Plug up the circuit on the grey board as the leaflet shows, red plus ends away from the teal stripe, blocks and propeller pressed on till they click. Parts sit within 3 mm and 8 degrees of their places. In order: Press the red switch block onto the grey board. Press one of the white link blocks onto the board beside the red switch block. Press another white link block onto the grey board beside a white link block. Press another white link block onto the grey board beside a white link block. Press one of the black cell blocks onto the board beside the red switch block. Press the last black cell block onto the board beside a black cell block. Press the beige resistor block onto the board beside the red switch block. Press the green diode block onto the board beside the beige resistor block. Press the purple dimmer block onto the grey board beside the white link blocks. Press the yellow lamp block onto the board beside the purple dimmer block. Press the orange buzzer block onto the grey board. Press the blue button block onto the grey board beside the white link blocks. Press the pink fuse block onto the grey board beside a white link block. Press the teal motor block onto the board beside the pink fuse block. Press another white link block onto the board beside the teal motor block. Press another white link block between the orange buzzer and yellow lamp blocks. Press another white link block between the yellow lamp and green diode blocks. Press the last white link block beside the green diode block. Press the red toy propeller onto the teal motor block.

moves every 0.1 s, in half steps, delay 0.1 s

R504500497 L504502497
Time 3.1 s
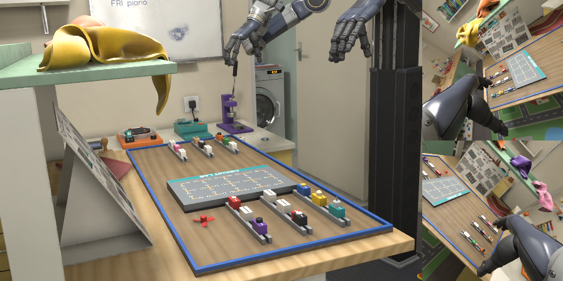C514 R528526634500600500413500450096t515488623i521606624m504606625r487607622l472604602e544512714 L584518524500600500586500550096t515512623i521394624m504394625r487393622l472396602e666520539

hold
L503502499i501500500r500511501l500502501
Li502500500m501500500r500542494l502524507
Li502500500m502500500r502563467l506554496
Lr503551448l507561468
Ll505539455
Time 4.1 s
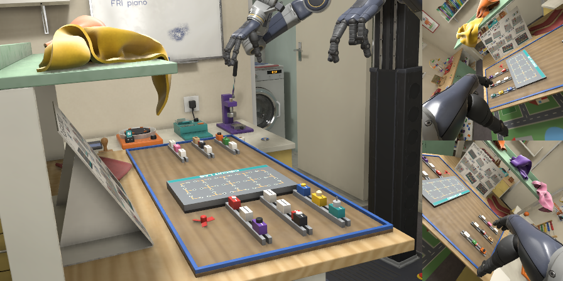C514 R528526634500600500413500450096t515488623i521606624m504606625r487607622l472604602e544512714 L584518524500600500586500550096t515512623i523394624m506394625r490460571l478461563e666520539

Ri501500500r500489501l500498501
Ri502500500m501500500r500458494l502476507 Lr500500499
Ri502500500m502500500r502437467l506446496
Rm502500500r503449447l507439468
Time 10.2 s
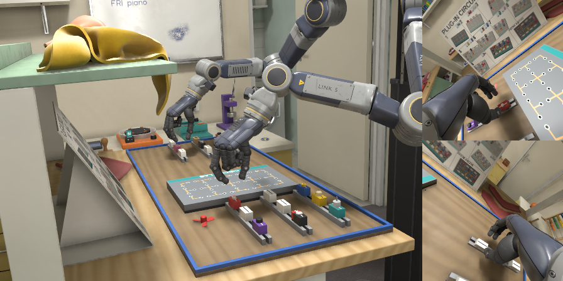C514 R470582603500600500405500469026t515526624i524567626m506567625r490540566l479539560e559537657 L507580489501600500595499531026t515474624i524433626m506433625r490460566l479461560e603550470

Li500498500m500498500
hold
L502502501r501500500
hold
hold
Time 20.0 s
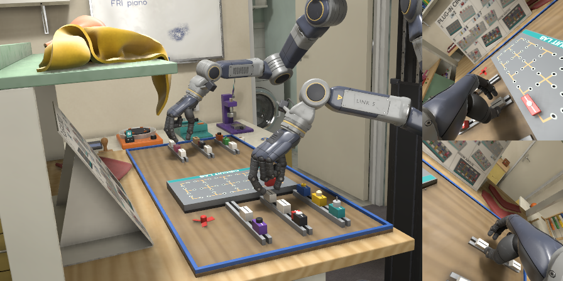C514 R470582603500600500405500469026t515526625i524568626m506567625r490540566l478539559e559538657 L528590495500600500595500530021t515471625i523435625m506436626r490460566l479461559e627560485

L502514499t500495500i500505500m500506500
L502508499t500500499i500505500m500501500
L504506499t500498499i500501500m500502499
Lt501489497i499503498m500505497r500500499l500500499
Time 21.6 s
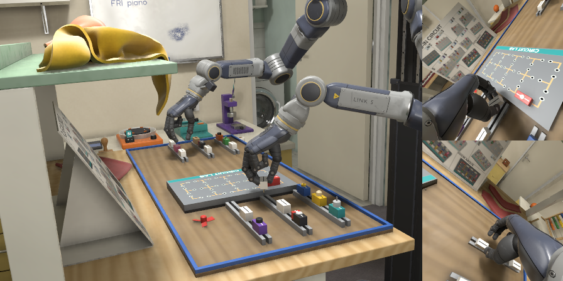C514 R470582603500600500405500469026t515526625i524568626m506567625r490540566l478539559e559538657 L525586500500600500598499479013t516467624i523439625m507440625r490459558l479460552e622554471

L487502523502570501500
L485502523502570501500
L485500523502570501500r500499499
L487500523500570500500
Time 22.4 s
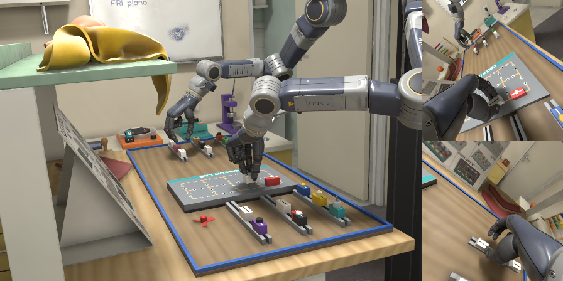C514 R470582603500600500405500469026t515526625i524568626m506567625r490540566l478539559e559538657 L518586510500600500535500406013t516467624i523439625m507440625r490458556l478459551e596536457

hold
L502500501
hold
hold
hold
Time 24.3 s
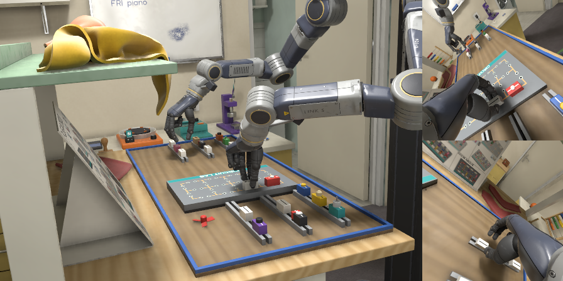C514 R470582603500600500405500469026t515526625i524568626m506567625r490540566l478539559e559537656 L518591510497600500527500404012t515467624i523440625m507440625r490458556l478459551e595538459

L502522499
hold
hold
R499514498 L502508499t501489497i499505499m499505498
R499530496 L502498499t500499500i500500501m500500501
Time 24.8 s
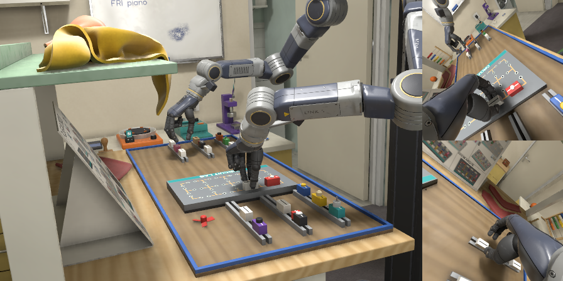C514 R470583603500600500405500469026t515526625i524568626m506567625r490540566l478539559e559537656 L518591510497600500527500404013t516467624i523440625m507441625r490458556l478459551e595538459

R500538494 L502496499t500501500i500499500m500499500
R501538496502502501500t500505500i500495500m500496500 L502494501t500502500i500498500m500498500
R503530497t500506500m500495500 L504480501t500503499i500497499m500497499
R504520499500500500500i500494500m500495500 L504466499t500503500i500496500m500497500
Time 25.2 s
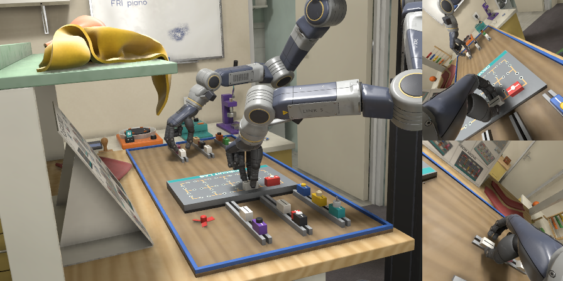C514 R470591602500600500405500470022t515529625i524565626m506565626r490540566l478539559e560540654 L518590510498600499527500404018t516470625i523437625m507438625r490458556l478459551e595537459

R504512501t500505500i500494500m500495500 L503462497500496500500t500503500i500498500m500496500r500500501l500500501
R502508501t500500499i500494500m500499500 L504466493500490500500i500498500m500497500r500500503l500500503
Rt500508497i499497498m500497498 L511480482500472500500i500499500r500501503l500501503e532500484
Rt501516494i498494497m500494496r500500497l501500498 L517494468500454500500m500498500r500502507l501502505e556512485
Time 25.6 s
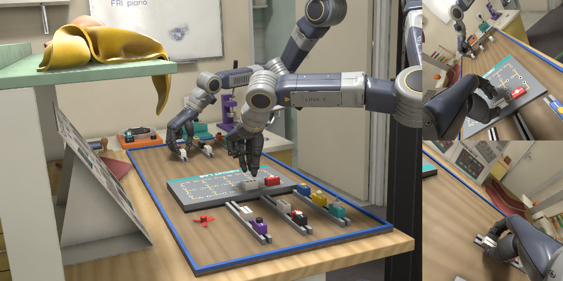C514 R470592602500600500405500469016t515530625i524561626m506561626r490540566l478539559e560541653 L519582509498600499533500406024t515473624i523434625m507434625r490458558l478459553e596536457

Rt502523492i498492496m500491496 L522500458500440500500i500499500l500501503e573522492
R502500501r500500497l501501497 L526502453500432500500l500500503e577526501
R502486501i499490497r500500497 L526502453502430501500r500500502l500500502
R503472497500498500500t503519493m499490496l500500498 L524500453502430499500m499500500r500500502
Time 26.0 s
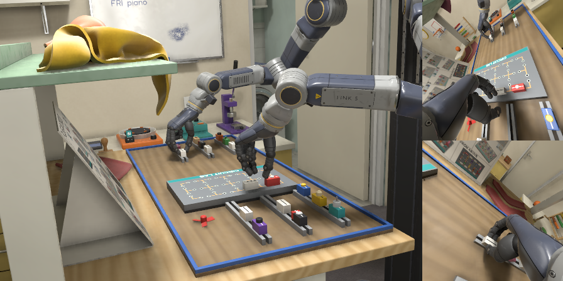C514 R470592602500600500405500469013t515534624i523561625m507561625r490540563l479540556e560541653 L523582500499600498572500430026t515473624i523433625m507432625r490460564l478460557e611540455

R507468481500492500500r500500497l500500498e485482508 L524500453501428498500
R515472461500482500500e482482505 L526502451501428498500l501500501
R528484429500466500500r500501497l500501498e476486497 L526502451500430500500
R538496401500452500500e466488486 L526502451500430500500
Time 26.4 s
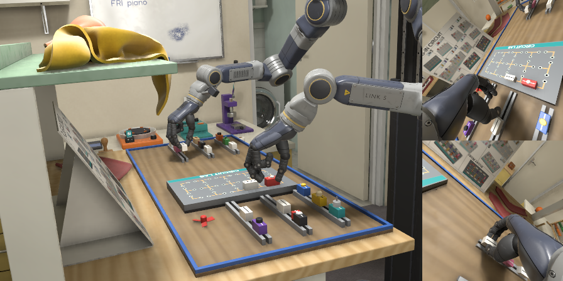C514 R472586596500600500408500460013t515533624i524561625m506561625r490540560l479540554e558539655 L528582489500600500597500477026t515473624i523433625m506432625r490460566l479460559e626548462

R543500383500446500500r500501498l500501498e457488477 L523502455501434498500l500501501
R544502380500444500500e450486471 L522504458501440498500
R544502380500444500500e446484462 L517504469499456498500
R544500381498444499500r500501499l500501499e443482453 L511502484498476499500
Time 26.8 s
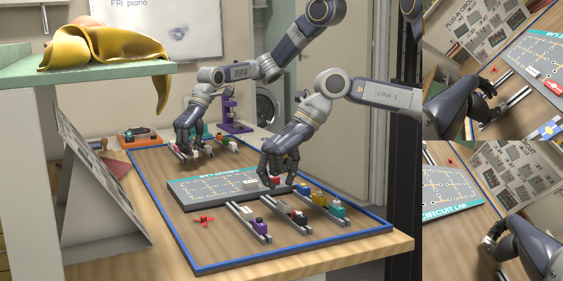C514 R481586570500600501432501427013t515533624i524561625m506561625r490541557l478541552e549536650 L533582480500600500597500524026t515473624i523433625m506432625r490460566l479461560e632555474

R544502381498444499500e442482442 L506502493498490499500
R546502380498444499500e442484432 L504504499
R546500380498444499500r499501499e446484420
R544500381499444502500e451484407
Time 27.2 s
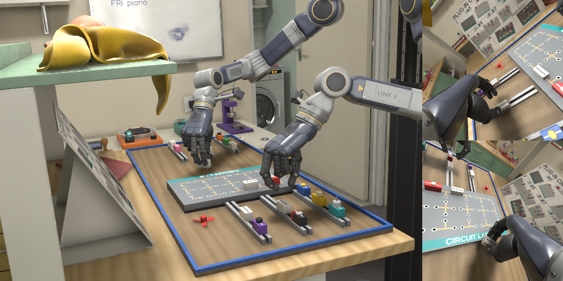C514 R491586541501600501474501404013t515533624i524561625m506561625r490542556l478542551e534532633 L533582478500600499595500531026t515473624i523433625m506432625r490460566l479461560e632556477

R544500381499444502500e457482396
R546502382498444499500e466480386
R541502391498448499500
R537500406498456501500
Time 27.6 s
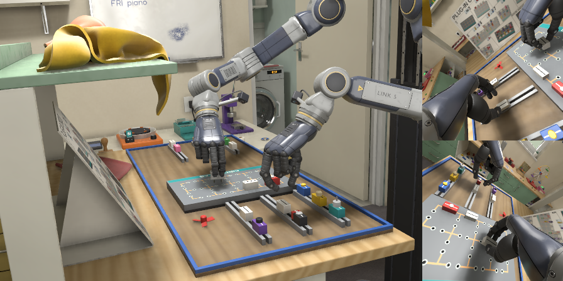C514 R499586518501600501510501401013t515533624i524561625m506561625r490542556l478542551e527529616 L533582478500600499595500531026t515473624i523433625m506432625r490460566l479461560e632556476

R527500435498470499500
R514500465500482500500
R505500489
hold
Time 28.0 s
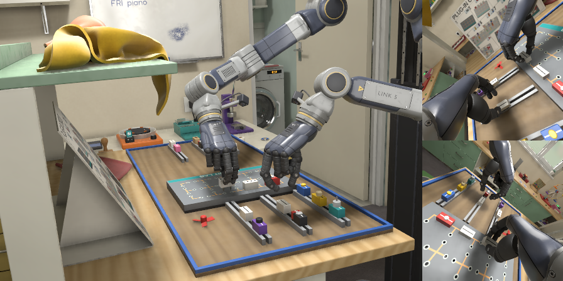C514 R504586505501600501530501405013t515533624i524561625m506561625r490542556l478542551e526526598 L534582478500600499595500531026t515473624i523433625m506432625r490460566l479461560e632556477

R501502502498500501500
hold
hold
R501500502
hold
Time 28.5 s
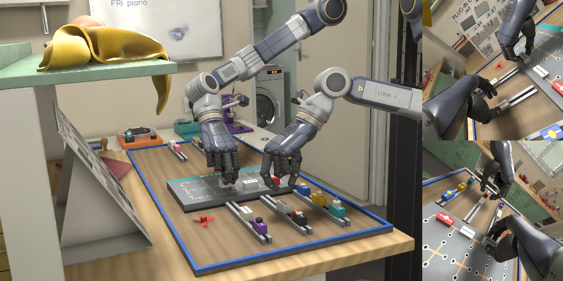C514 R504586505500600500530500405013t515533624i524561625m506561625r490542556l478542551e526526598 L533582478500600499595500531026t515473624i523433625m506432625r490460566l479461560e632556477

hold
hold
hold
R501502504 L501502502
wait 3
R503504503
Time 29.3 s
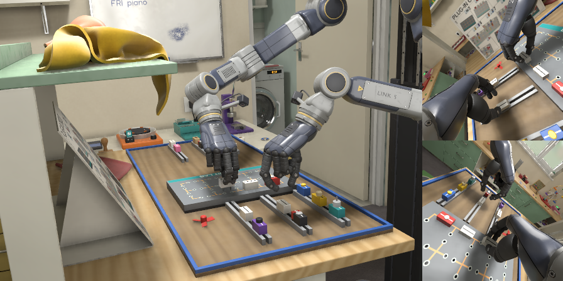C514 R503586506500600500530500405013t515533624i524561625m506561625r490542556l478542551e526526598 L533582478500600499595500531026t515473624i523433625m506432625r490460566l479461560e632556477

R503508503496496499500
R503514505494496498500
R503516503
R501514502
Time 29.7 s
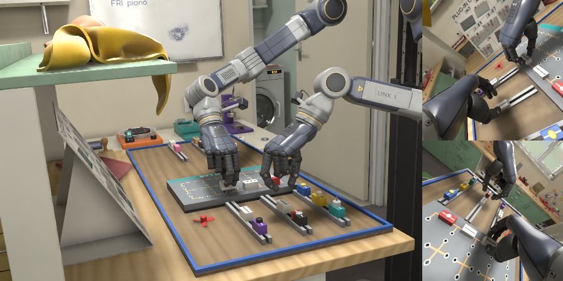C514 R504588506501600498532498405013t515533624i524561625m506561625r490542556l478542551e527527598 L533582478500600499595500531026t515473624i523433625m506432625r490460566l479461560e632556477

R501514502
R501514502
R502514501t502518494i498489496r500501500
R501516502
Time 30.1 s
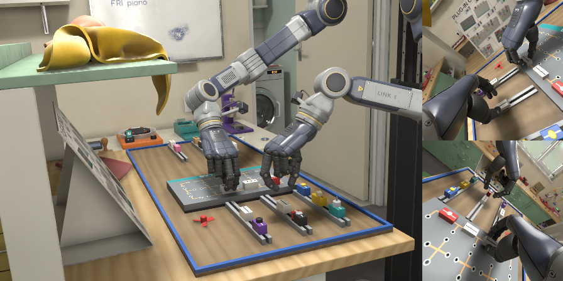C514 R504590506501600497532497405013t516534624i524561625m506561625r490542556l478542551e528529598 L533582478500600499595500531026t515473624i523433625m506432625r490460566l479461560e632556477

R501520502 L501502502
R501524502
R501526502
Rt502520493i498491497
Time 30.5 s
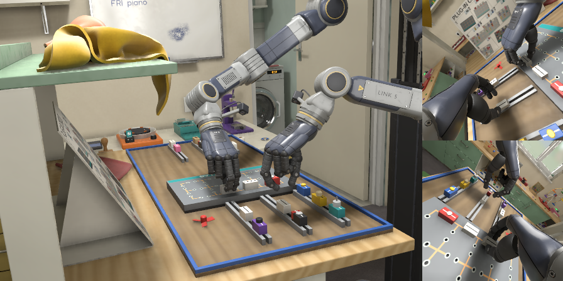C514 R504591506501600497532497405013t516533624i524560625m506560624r490543556l478542551e528529597 L534582479500600499595500531026t515473624i523433625m506432625r490460566l479461560e632556477

hold
hold
R501512504t501511497i500495499m500496499 L500516500502500501500
R501502504t500499500i501500500m500499500 L500532500
R500500506t500498500i500501500m500501500 L502540501
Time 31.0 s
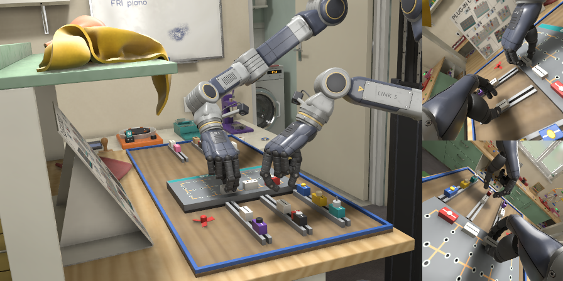C514 R504591506501600497532497405013t516533624i524561625m506561625r490543556l478542551e528529597 L533584479500600500595500531026t515473624i523433625m506432625r490460566l479461560e633557478

R500496506t500497500i500502500m500502500 L503542503500502500500t500496500i500503500m500504500
R499482510t500497500i500503500m500503500 L503532503t500495500
R499468516500504500500t500497500m500502499 L503522503i500503500m500504500
R494462542500514500500i499501499m500501499 L501512502t499496500i500503500m500504500
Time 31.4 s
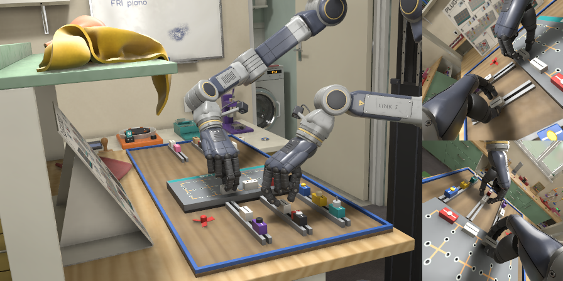C514 R504588507501600498532498405021t516529624i524565625m506564625r490543556l478542551e527529600 L533592478500600500595500530019t516470624i523436625m506436625r490460566l479461560e635557480

R491466570500526500500r500499502l500499502e496502586 L501508502t499496500i500503500m500504500
R486478600500538500500t500499500i500502500m500502501r501497504l500499503e510510613 Lt500501500i500503500m500505500
R483492618502544501500m500502501r500498506l501498505e528518622 Lt500499500i500499501m501500500
R482500624502546501500r500499504l501499503e544522616 Lt501490497i500502499m500503498r500500499l500499499
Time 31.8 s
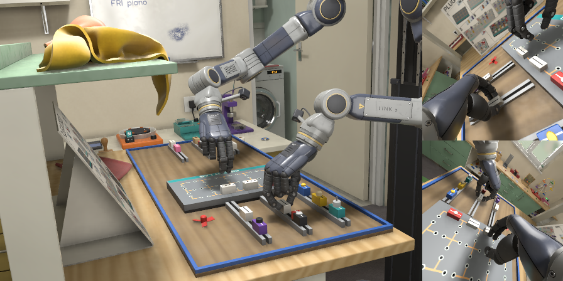C514 R501582524500600498510498400024t515528624i524566625m506566625r490541559l478541554e530531623 L533593479500600500595500530016t515469625i524438625m506439626r490460566l479461560e635558480

R483502626502546499500t500499500l501498504e555522607 L502500501t502481494i499506498m500506497r500500497l501500497
R483502626501548498500r500500502e564518597 L502486501t502478492i499510497m499510496
R481502626502548501500r500500502l500499503 L502470501i498510497m499510496r500500497l501499497
R479500625502546501500r500500502 L499460502500504500500m499511495r500500497l501499497
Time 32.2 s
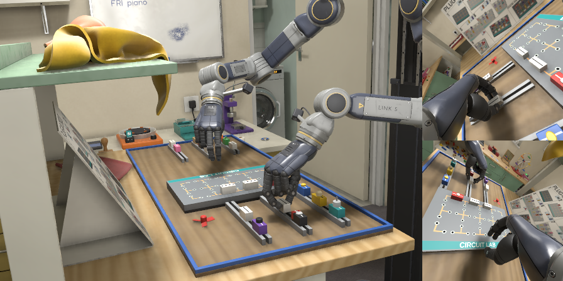C514 R497582551499600498474498403025t515527624i524567625m506567625r490540563l479539558e545536645 L533590479500600500595500530013t516466624i524438625m506438625r490460563l479461557e635557480

R481502626502546499500r500500502 L493462504500510500500r500500497
R481502626502548499500r500500502e572508554 L475478514500528500500r500500497l500500498
R482502624502548499500e570504547 L457494525500546500500
R480502623502546499500e569504536 L444500530500560500500m500510496r500499497l500500498
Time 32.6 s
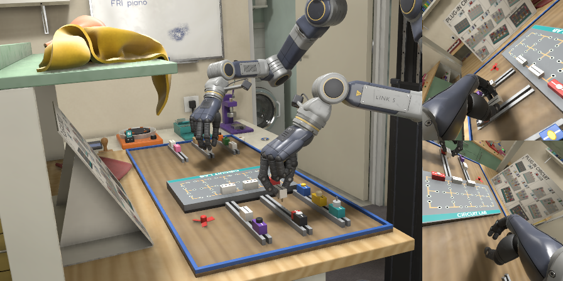C514 R493582575499600499445498416025t515527624i524567625m506567625r490540565l478539559e559539655 L531584480500600500598500520013t516466624i523438625m506439625r490460560l479460554e631555474

R482502624502546499500e565504527 L437502532502568501500
R481500626502548499500e559502521 L432502535501570502500
R482500624502546499500e551500517 L432500535501570502500t501481493r500499498l500499499
R483500620502544501500e540500511 L434500535501570502500
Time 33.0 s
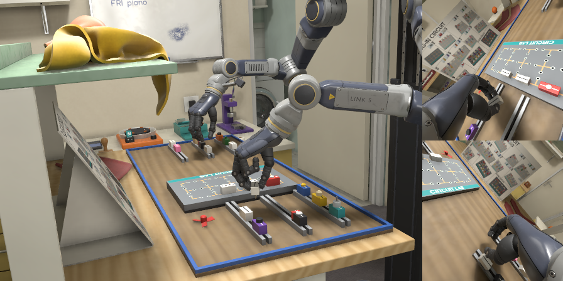C514 R489582602499600500419500441025t515527624i524567625m506567625r490540566l478539559e574540661 L517584487501600500596499472013t516466624i523438625m506439625r490459558l479460552e615545459

R484500608502540501500e531500509 L434502535501570502500
R489500574500528500500e515498504 L433502533501570502500r499498499l500499499
R494502542500516500500 L433500533501568502500
R499502516 L439500531501564502500
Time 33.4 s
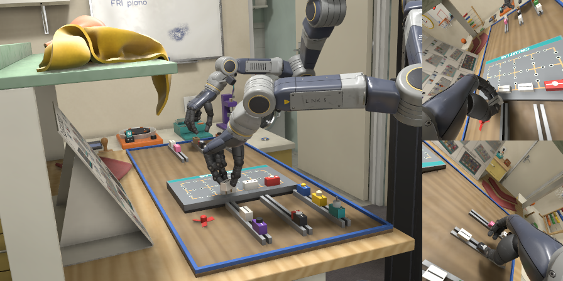C514 R486581624500600500406500466025t515527624i524567625m506567625r490540566l478539559e582540663 L502584495501600500569499427013t515466624i523438625m506439625r490458556l478459551e593533457

L448502529499556502500
R502500499 L465500519499538502500
L483500510499522502500
L496504501
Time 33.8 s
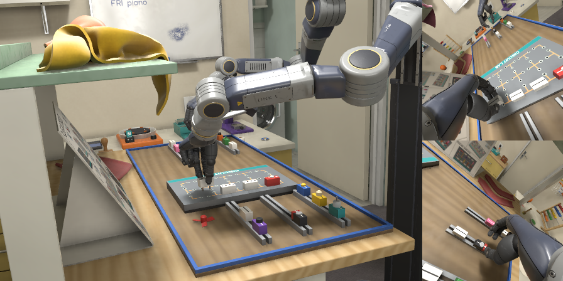C514 R485582627500600500405500469025t515527624i524567625m506567625r490540566l478539559e582540663 L491584502501600500534500406013t515466624i523438625m506439625r490457556l478458551e572525468

L502508499
L503512497
L502512499
hold
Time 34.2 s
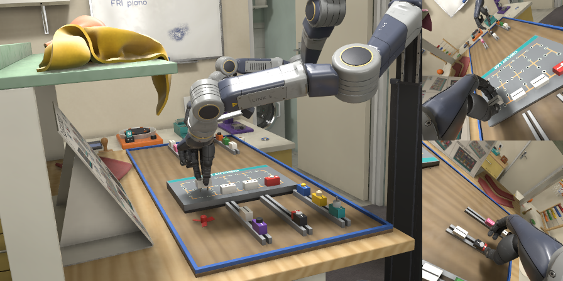C514 R485581626500600501405500468025t515527624i524567625m506567625r490540566l478539559e582540663 L490585502500600500531500405013t515466624i523438625m506439625r490457556l478458551e570524470

hold
hold
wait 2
R503500497 L503502497
L504500495
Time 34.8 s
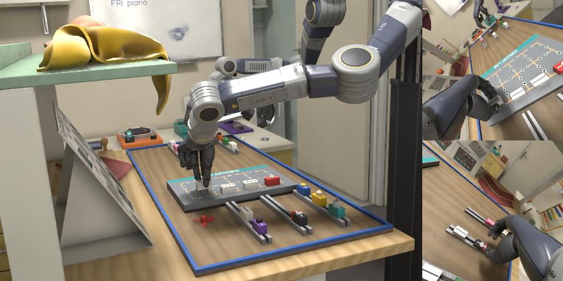C514 R485581626500600501405500468025t515527624i524567625m506567625r490540566l478539559e582540663 L490586502500600500531500405013t515466624i523438625m506439625r490457556l478458551e570525470

L503500497
hold
hold
L503504497502504501500
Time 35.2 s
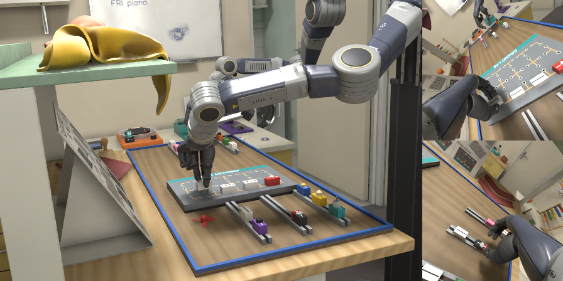C514 R485581626500600501405500468025t515527624i524567625m506567625r490540566l478539559e582540663 L490586502500600500531500405013t515466624i523438625m506439625r490457556l478458551e570525470

L505510491506510502500
L505514491508512502500
L504514495
L502514499t500481493m499511495
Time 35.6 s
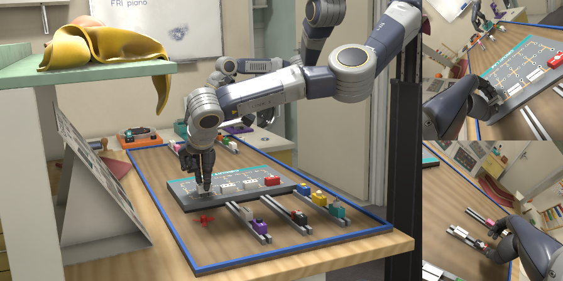C514 R485581626500600501405500468025t515527624i524567625m506567625r490540566l478539559e582540663 L490588500499600504525504403013t515466624i523438625m506439625r490457556l478458551e568524472

R502500499 L502514501
L502516499
L502514499
L502514499
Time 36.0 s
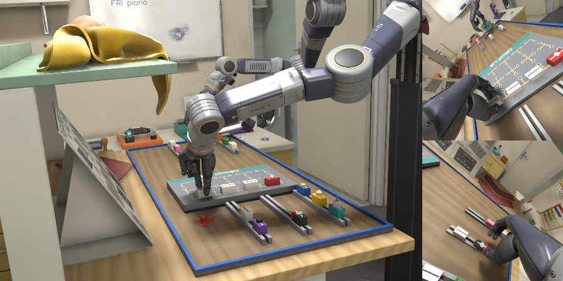C514 R485581626500600501405500468025t515527624i524567625m506567625r490540566l478539559e582540663 L490591501499600504525504403013t515466624i523438625m505439625r490457556l478458551e568525474

L502518499
L502522499
L502524499
Lt502480493m500509497
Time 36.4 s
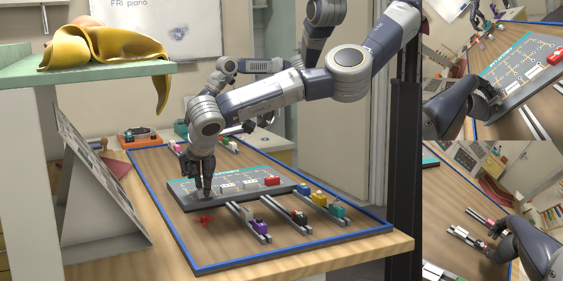C514 R486581626500600501405500468025t515527624i524567625m506567625r490540566l478539559e582540663 L490591501499600504525504403012t515466624i523438625m505439624r490457556l478458551e567525475

L503522497
hold
hold
R501516496501502498500 L503512497t501490497i500505499m500505498
R501532496 L503502497t499500500i500501500m500501500
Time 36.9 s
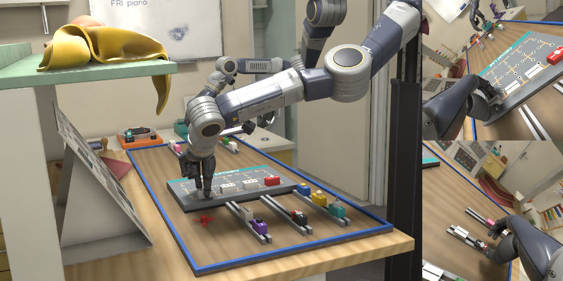C514 R486582626500600501405500469025t515527624i524567625m506567625r490540566l478539559e582540663 L490591501499600504525504403013t515466624i523438625m506439625r490457556l478458551e567525475

R502542494 L502500499t500502500i500499500m500499500
R505542497t500503500i500497500m500496500 L504496499t500503500i499497500m500498500
R505534497499500502500i500496500m500495500 L505482497499498502500t500503500i500496500m500496500
R504522499t500503500i500496500m500495500 L510468494499494502500i500497500
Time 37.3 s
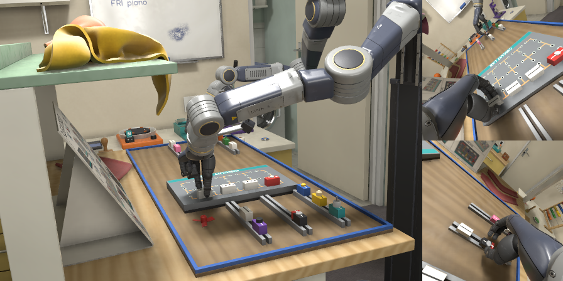C514 R485591625500600500405500469021t515529624i524565625m506564625r490540566l478539559e584544660 L490590501499600504525504403019t516470624i523435625m506436625r490457556l478458551e569525473

R504514499t500503500i500496500m500495500 L526464482500480500500t500503500i500499500r500501502l500501501
Ri500496500m500495500 L542466470498464499500m500499500r500502504l500502504
R502502499t499500500i500496500m500498500 L558478456498448499500t500502500m500499500r500501503l500501503e602534433
R502502499t500502500i499499500 L569492449500438500500t500502500i501499500r500501506l501501505e618540444
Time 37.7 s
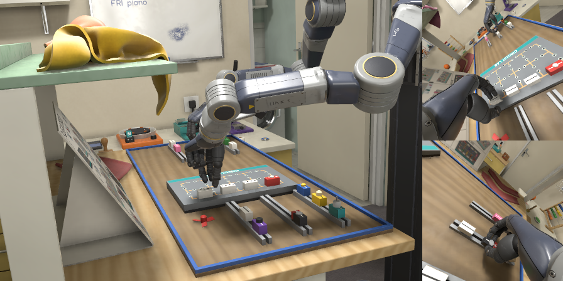C514 R486593625500600500405500469016t515530624i524561625m506560626r490540566l478539559e584545659 L496583496498600502543502410023t515472624i523434625m506434625r490459559l478460553e578529464

Rt501511497i499496498m500495497r500500498l501500499 L573500446501434498500m500499500e623542462
R502500501t502519494i498493497m499491496r500500497l501500497 L575500447501432498500r500500504l500500503
R502486501t502520493i499491497m499490495 L573500446501432498500r500500502l500500502
R502468501t502520493m499489495r500500497l501500497 L572500445499432498500r500500502
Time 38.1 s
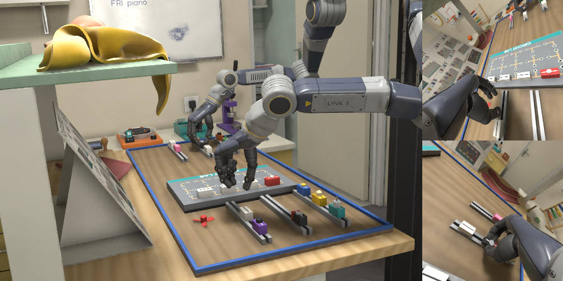C514 R486592625500600500405500469013t515532624i523560625m506560625r490540564l479539557e584545659 L511583484498600501582502442026t515474624i524433625m506433625r490459564l478460557e605538455

R503456497500498500500r500500497l501501498e488478520 L573500446499432498500l501500501
R507452490500492500500i498491497l501501498 L573502446499432498500l501500501
R516466471500474500500m500490496r500500497l500500498 L572502443499432498500r500501501
R527484449500456500500 L572502445501432498500l500501501e560536559
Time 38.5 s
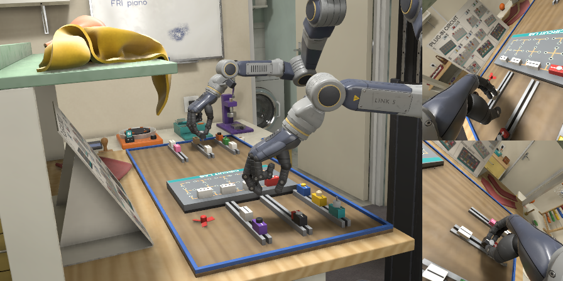C514 R487582622500600500408500461013t515532624i523560625m506559625r490540560l479540554e582540663 L529582470498600499600502497026t515474624i524433625m506433625r490459566l479460559e631550466

R535496435500442500500r500501497l500500498 L561502453501442496500e544528552
R540500426500432500500 L548504462499456496500e525520543
R541502422499430498500 L531506478499474496500
R541504422499430498500r500501499l500501499 L515506492
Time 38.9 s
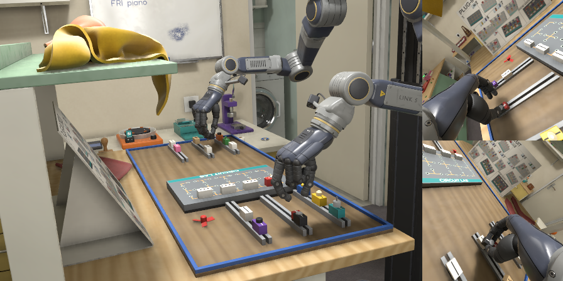C514 R495582607500600501436501423013t515532624i523560625m507560625r490541558l479540552e577536665 L539582462499600499595501530026t515474624i524433625m506433625r490460566l478461560e638555476

R543502423498430499500 L504504499
R543502423498430499500
R543502423500432500500r499501499l500501499 L502502499500500500500
R543500423500432500500e430484476
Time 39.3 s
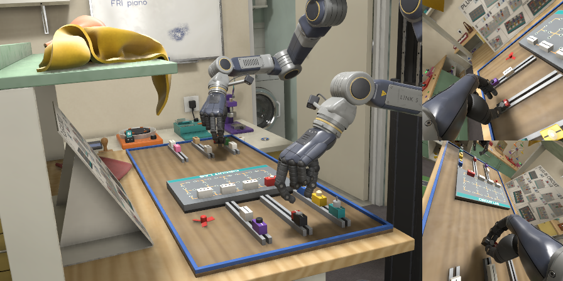C514 R504582590500600501484501401013t515532624i523560625m507560625r490542557l478541552e565535663 L539582462500600499595500531026t515474624i524433625m506433625r490460566l478461560e638555476

R542500425498430499500e423482470
R540502424498430499500
R541502422500432500500
R543500423500432500500
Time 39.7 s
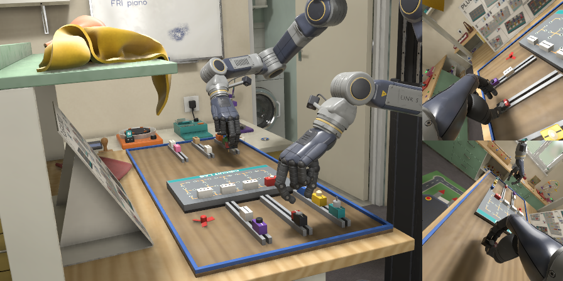C514 R512582573500600500536500407013t515532624i523560625m507560625r490542556l478542551e548532654 L539582462500600499595500531026t515474624i524433625m506433625r490460566l478461560e638555476

R543500423498430499500e423482428
R542502425498432499500e426478417
R540502424500432500500e431478406
R543502423500432500500e439480393
